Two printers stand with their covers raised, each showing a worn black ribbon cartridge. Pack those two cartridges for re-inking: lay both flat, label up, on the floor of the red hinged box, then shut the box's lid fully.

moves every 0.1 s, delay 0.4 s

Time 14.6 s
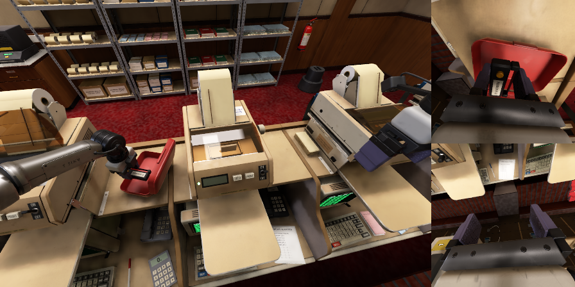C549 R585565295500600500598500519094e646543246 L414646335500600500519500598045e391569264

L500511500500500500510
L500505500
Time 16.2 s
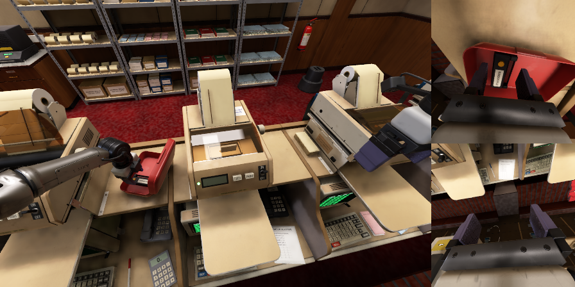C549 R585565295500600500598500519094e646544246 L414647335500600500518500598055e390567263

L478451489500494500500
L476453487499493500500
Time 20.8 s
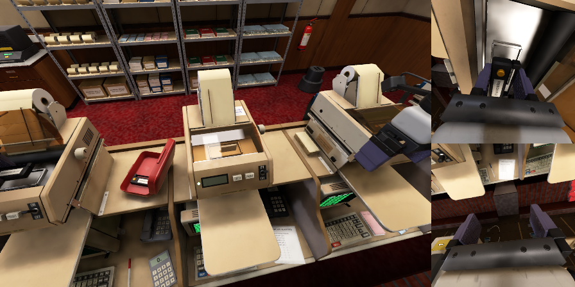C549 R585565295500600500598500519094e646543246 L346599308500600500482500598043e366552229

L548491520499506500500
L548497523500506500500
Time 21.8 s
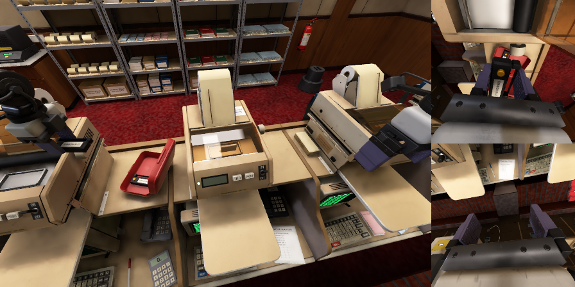C549 R585565295500600500598500519094e645543246 L393591328500600500502500600043e380545248

L527540524501506500500
L522543522501506500500
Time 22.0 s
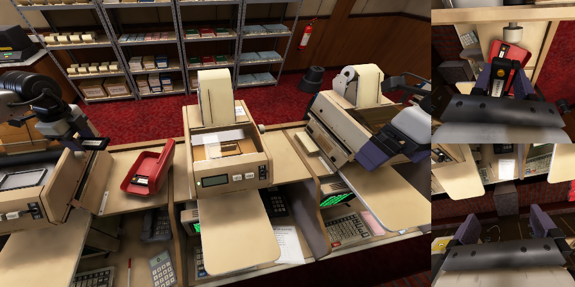C549 R585565295500600500598500519094e645543246 L401597334501600500506500600043e385547254

L517546520500505500500
L514548518500504500500
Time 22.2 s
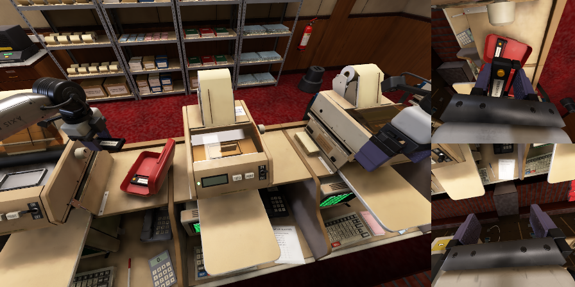C549 R585565295500600500598500519094e645543247 L407602338500600499509501600043e388549257

L509547515
L505544512
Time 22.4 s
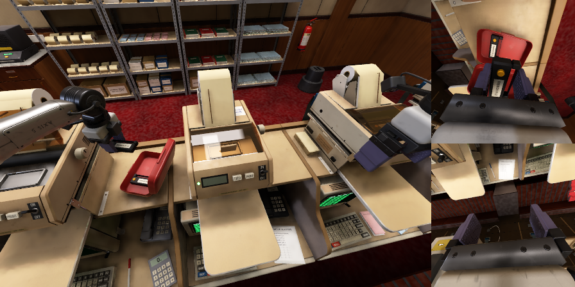C549 R585565295500600500598500519094e645543247 L413614344500600500515500599043e395556265

L502535509
L500524506
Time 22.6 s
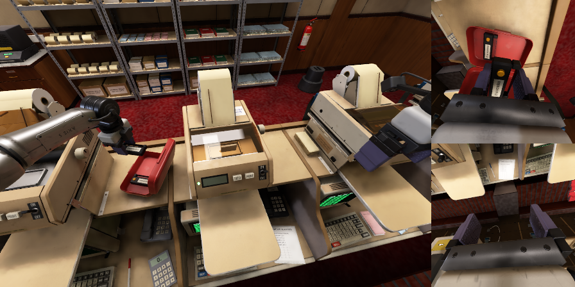C549 R585565295500600500598500519094e645543246 L416624348501600499518501598043e400563270

L499512503
hold
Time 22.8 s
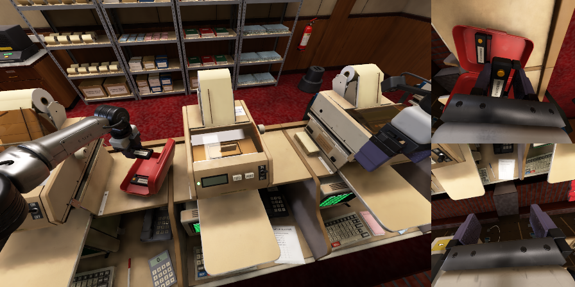C549 R585565295500600500598500519094e645543246 L418634351501600499518501598043e404570273

hold
hold
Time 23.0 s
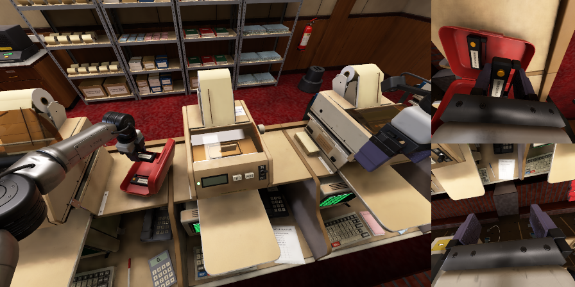C549 R585565295500600500598500519094e645543246 L418640352500600500518500598043e407574274

hold
L500509500
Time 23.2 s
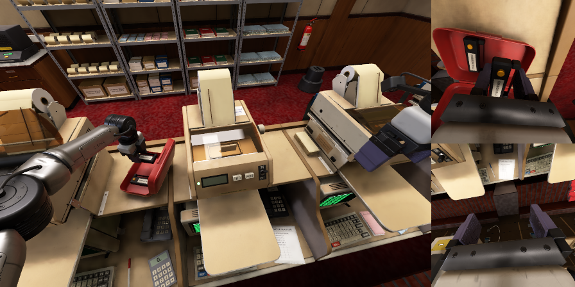C549 R585565295500600500598500519094e645543246 L418641353500600500518500598043e407575274

L500519499
L500529498
L500532499501500501500
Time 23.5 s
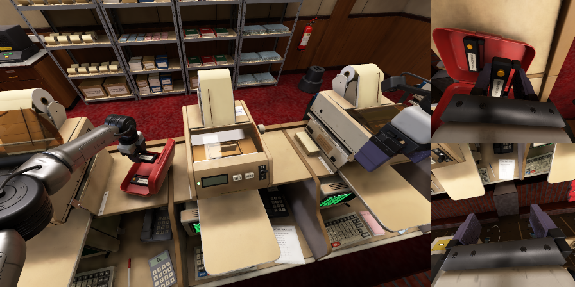C549 R585565295500600500598500519094e645543246 L418641353500600500518500598043e407575274

L500530500
L500524500
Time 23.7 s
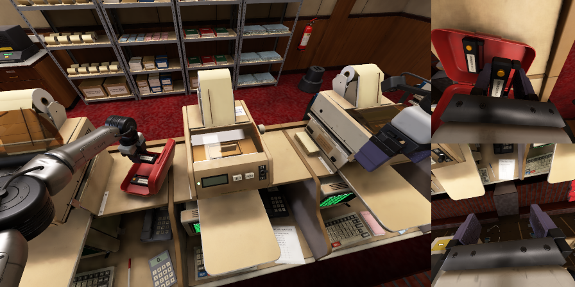C549 R585565295500600500598500519094e645543246 L418644353501600500518500598043e408577274

L500517501
L500511501500500500512
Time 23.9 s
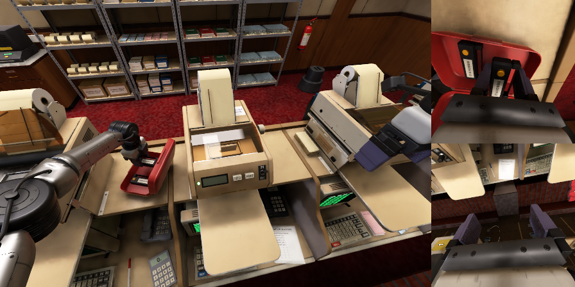C549 R585565295500600500598500519094e645543246 L418651352500600500518500598043e409581275

L500506500
hold
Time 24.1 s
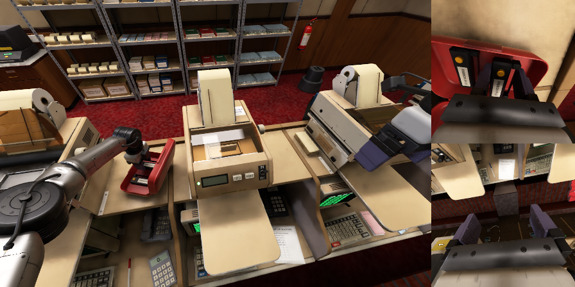C549 R585565295500600500598500519094e645543246 L418657352500600500518500598043e411585275

hold
hold
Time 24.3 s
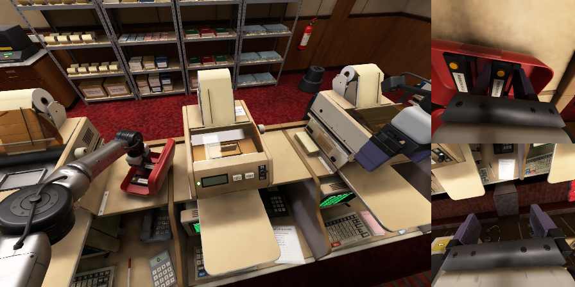C549 R585565295500600500598500519094e645543246 L418660352500600500518500598043e412587275

hold
hold
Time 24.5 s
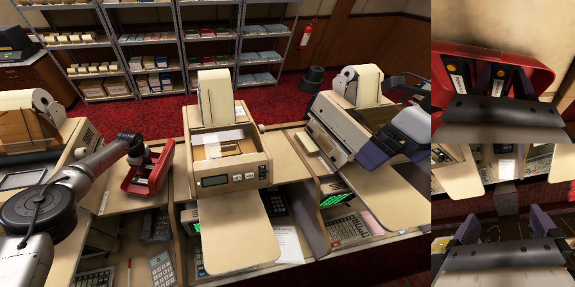C549 R585565295500600500598500519094e645543246 L418660352500600500518500598046e412587275

hold
L501487500500499499500
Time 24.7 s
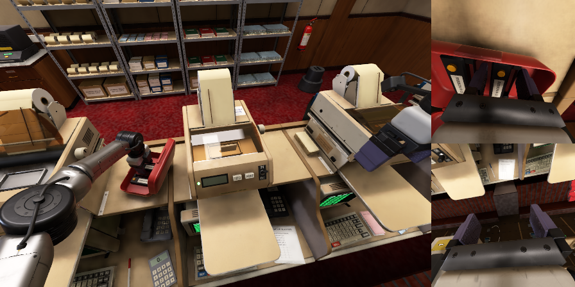C549 R585565295500600500598500519094e645543246 L418660352500600500518500598055e412587275

L501475500499497499500e494480499
L500470500499491500500
L501473498500485500500
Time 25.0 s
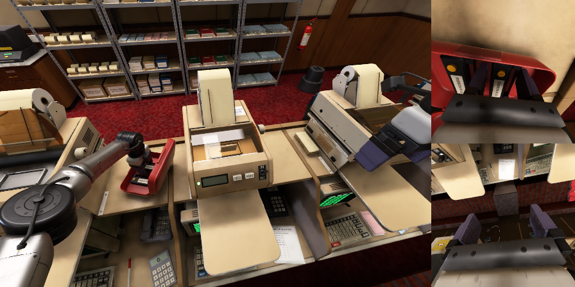C549 R585565295500600500598500519094e645543246 L418660352500600500518500598055e412587275

L502475497500483500500
L502474497500482500503
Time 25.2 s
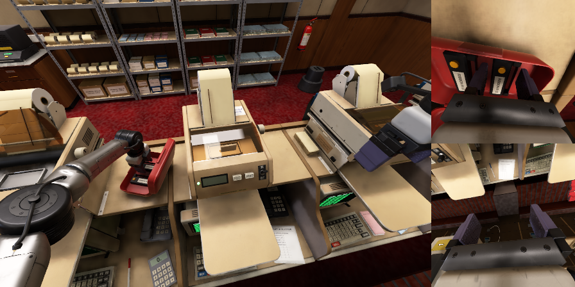C549 R585565295500600500598500519094e646543247 L418655352501600500516500599055e410583275

L503473497500481500500
L504474496500481500500
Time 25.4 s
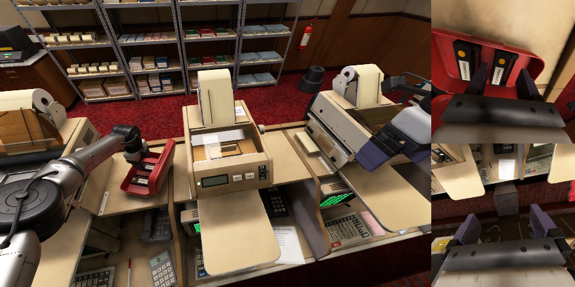C549 R585565295500600500598500519094e645544246 L418649352500600500506500600055e408578274

L506475496500482500500
L507476497500482500500
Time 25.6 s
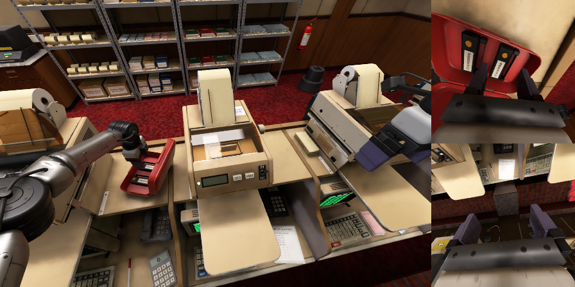C549 R585565295500600500598500519094e646544246 L419643351500600500492500600055e407574274

L508476496500482500500
L510476496499482499500
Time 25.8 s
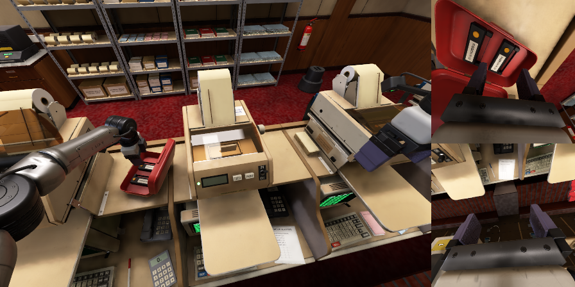C549 R585565295500600500598500519094e646544246 L419638350500600500478500598058e405570273

L512477495499482499500
L513478495500482500503
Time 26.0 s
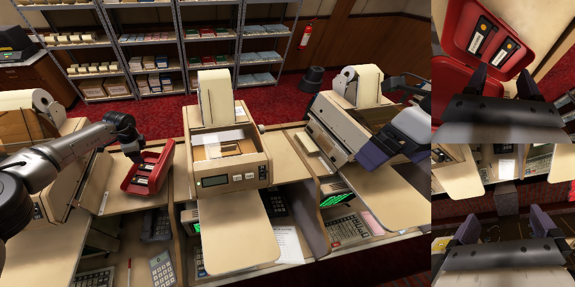C549 R585565295500600500598500519094e646544246 L421632350500600501465499594058e404566272

L514480495500481500500
L516481495500481500500
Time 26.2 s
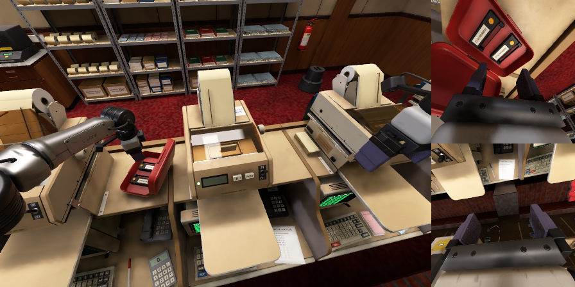C549 R585565295500600500598500519094e646544246 L423627349500600500453500588058e403563271

L520482494500482500500
L521485494500482500500e507483500
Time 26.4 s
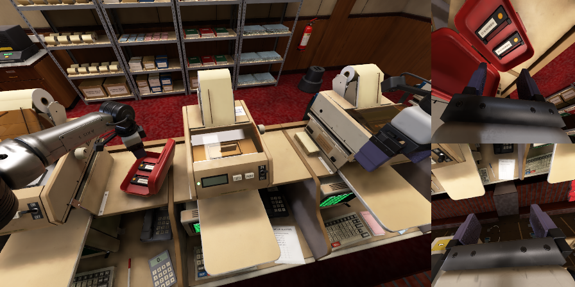C549 R585565295500600500598500519094e646544246 L426623348500600500441500581058e403559271

L522487494500482500500
L523490494500481500500
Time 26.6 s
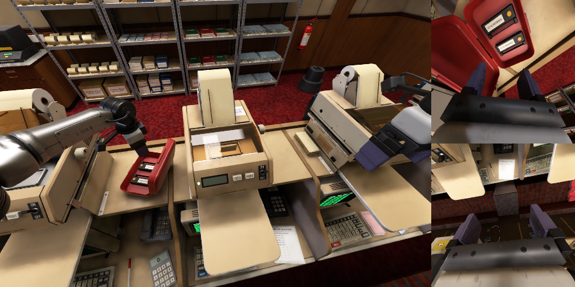C549 R585565295500600500598500519094e646543246 L428619347501600500433500574061e403558271

L524492494500481500500
L525494494500482500503
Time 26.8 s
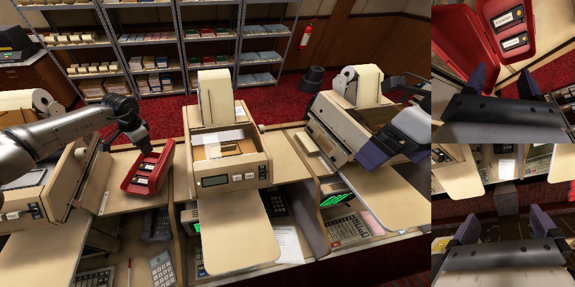C549 R585565295500600500598500519094e646543246 L434615345500600501421500562061e405552270

L524497495500483500500
L522498495500484500500
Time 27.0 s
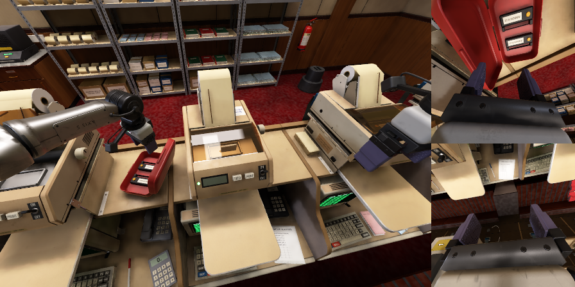C549 R585565295500600500598500519094e645543246 L438613344500600501413500550061e407549270

L517498496500487500500
L512498497500491499500
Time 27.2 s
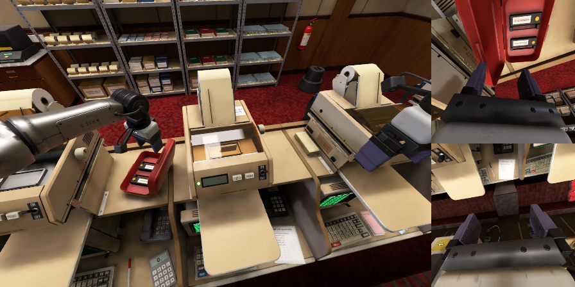C549 R585565295500600500598500519094e645543246 L444611343500600501407500538061e409547271

L506499499499495499500
hold
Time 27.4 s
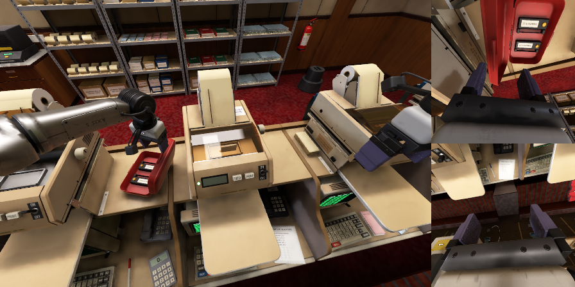C549 R585565295500600500598500519094e645543246 L449611342500600501403500526064e411546271

L500500500500500500500
hold
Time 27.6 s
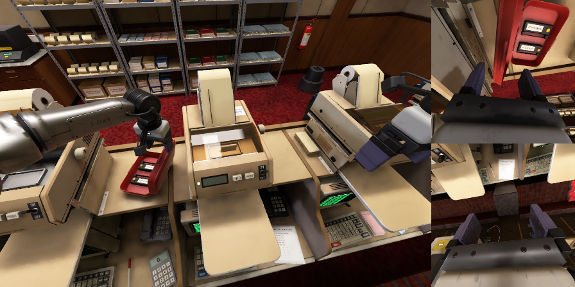C549 R585565295500600500598500519094e645543246 L451610341500600501402500519064e412545272

hold
L500512500
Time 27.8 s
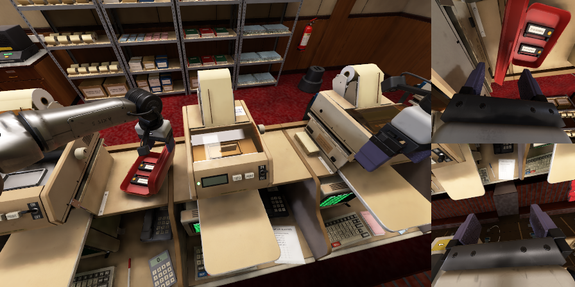C549 R585565295500600500598500519094e645543246 L452610341501600500402501517064e412545272

L500525500
L498535499
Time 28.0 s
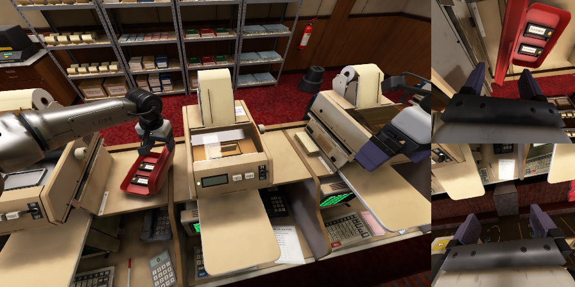C549 R585565295500600500598500519094e645543246 L452610341500600500402500518064e412545272

L494534500500501501500
L484524503
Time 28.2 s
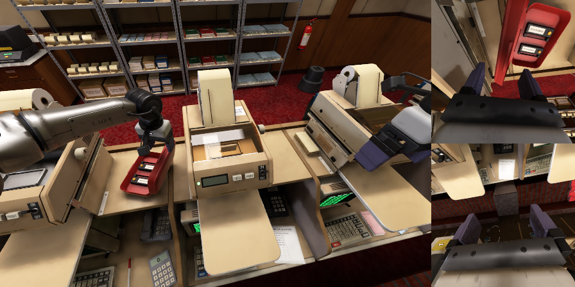C549 R585565295500600500598500519094e646543246 L452612341500600501402500518064e412546272

L474511505e491507498
L468502506e488503495
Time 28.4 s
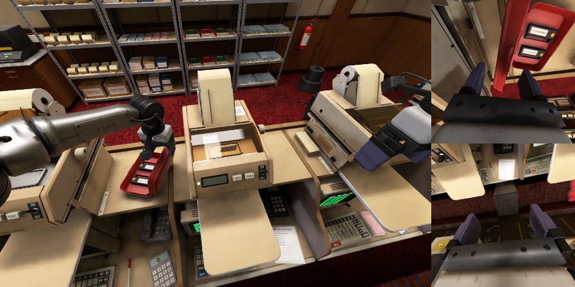C549 R585565295500600500598500519094e645543246 L452619341500600500402500518064e412550273

L467502506e488504495
L468502505500500499500
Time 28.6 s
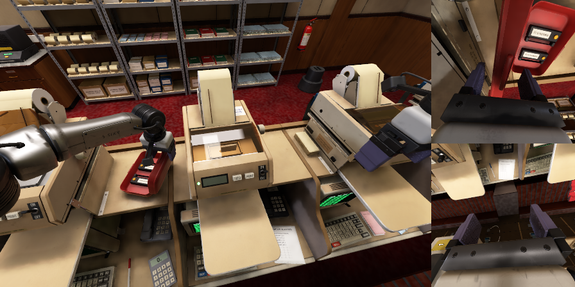C549 R585565295500600500598500519094e645543246 L449625341500600500402500518064e411553274

L469502505499500497496
L472503505499500494500
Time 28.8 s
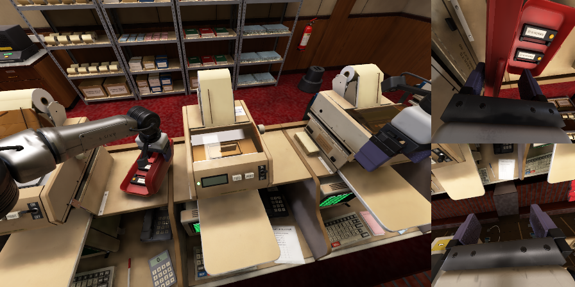C549 R585565295500600500598500519094e646544246 L442626343500600500402500518064e409554272

L476505504499500491500
L480509504498500490500
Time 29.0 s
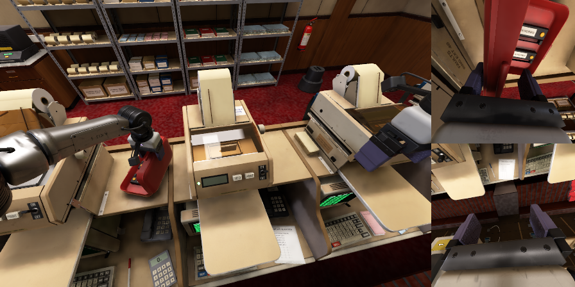C549 R585565295500600500598500519094e645543246 L435626344500600500402500518064e406555271

L481512504498500490500
L483515503498500489500
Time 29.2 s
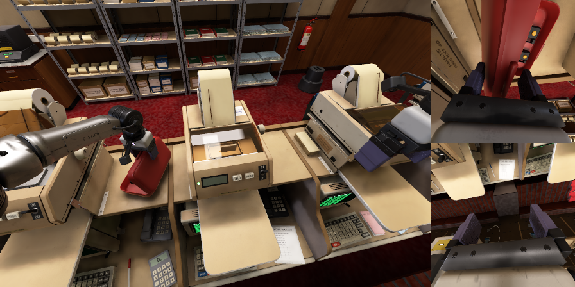C549 R585565295500600500598500519094e646544246 L429627345505600499402505518062e403558270

L484517502498500490509
L486520502499500493500
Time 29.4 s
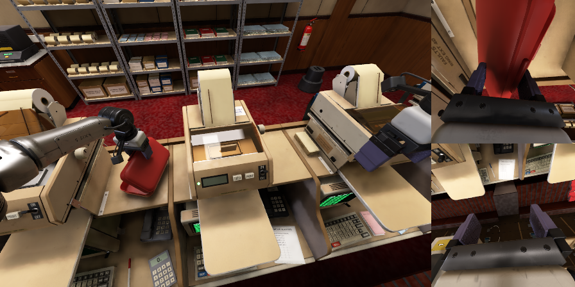C549 R585565295500600500598500519094e646543246 L424629346512599498402512518060e401562270

L489522502500500496518
L494518501
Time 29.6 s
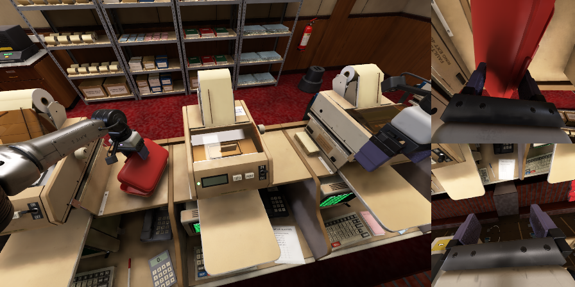C549 R585565295500600500598500519094e645544246 L421632346520598496404520518060e400567270

L499514501500500500517
L501510501
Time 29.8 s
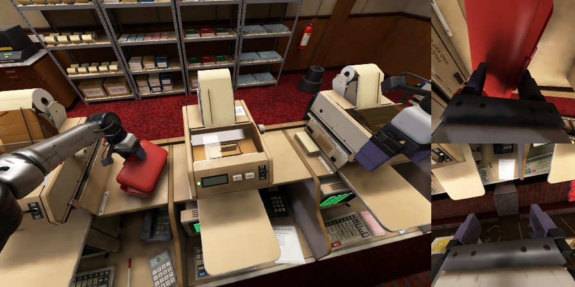C549 R585565295500600500598500519094e646544246 L417636347526597495405526518061e400571270

L502509500500500500505
L500509500
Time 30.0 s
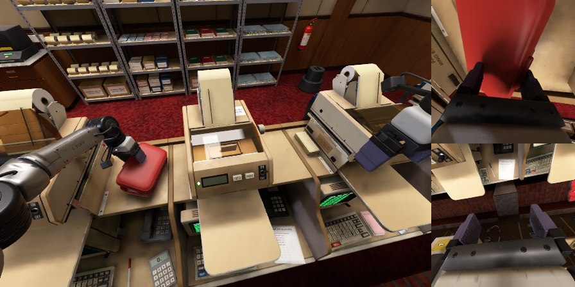C549 R585565295500600500598500519094e646543246 L416640347527596495406528518078e400575270

L497508500500500501500
L497498501501500504500
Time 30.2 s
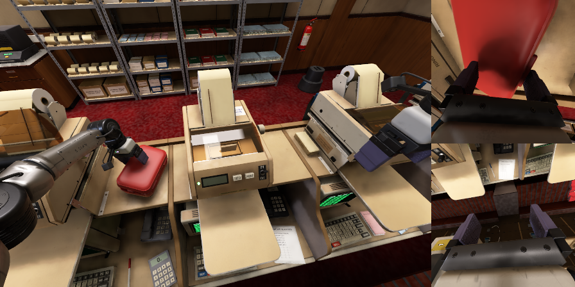C549 R585565295500600500598500519094e645543246 L416642347527596495406528518087e401576271

L499487500501500508500
L505480499502500509500
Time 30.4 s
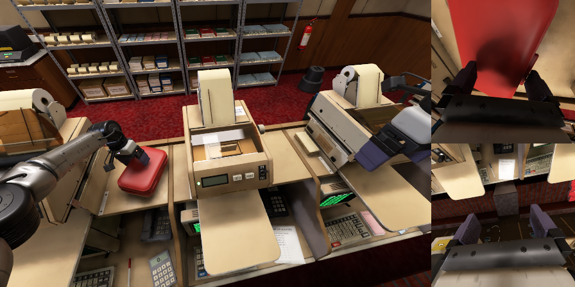C549 R585565295500600500598500519094e646543246 L416644347527596495406528518092e401577271

L512482498502500508500
L519493496501500505500
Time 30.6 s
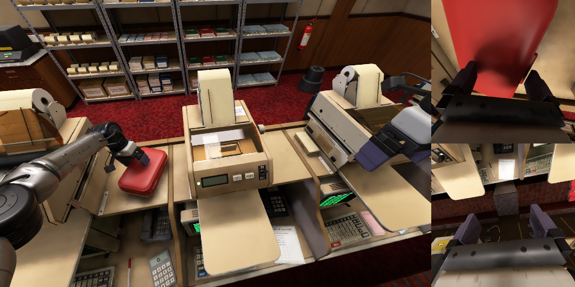C549 R585565295500600500598500519094e645543247 L415645347525597495405525518092e401577271

L522504496
L516512497e506500504
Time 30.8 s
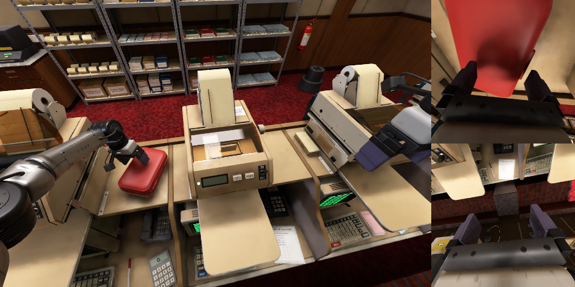C549 R585565295500600500598500519094e646544246 L416640347518598497403518518092e400572270

L506515499
L501513500
